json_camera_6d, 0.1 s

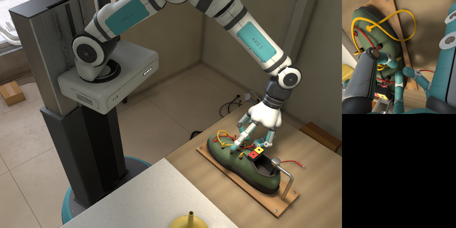R 266 95 989, -28 84 47, 84 45 -30, 16, tips 0 -16 133, 113 -37 129, 9 13 133, -9 13 133, -113 -37 129. Base. Camera 825, 0 -73 -69
{"arm": {"position": [0.266, 0.095, 0.989], "rotation": [0.462, -0.317, 0.828, 0.842, 0.448, -0.299], "gripper": 0.016, "thumb": [0.000, -0.016, 0.133], "index": [0.113, -0.037, 0.129], "middle": [0.009, 0.013, 0.133], "ring": [-0.009, 0.013, 0.133], "little": [-0.113, -0.037, 0.129]}, "base": [0.000, 0.000, 0.000]}

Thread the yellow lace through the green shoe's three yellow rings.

{"arm": {"position": [0.263, 0.102, 0.994], "rotation": [0.406, -0.369, 0.836, 0.854, 0.479, -0.203], "gripper": 0.016, "thumb": [0.000, -0.016, 0.133], "index": [0.113, -0.037, 0.129], "middle": [0.009, 0.013, 0.133], "ring": [-0.010, 0.013, 0.133], "little": [-0.112, -0.037, 0.130]}, "base": [0.000, 0.000, 0.000]}
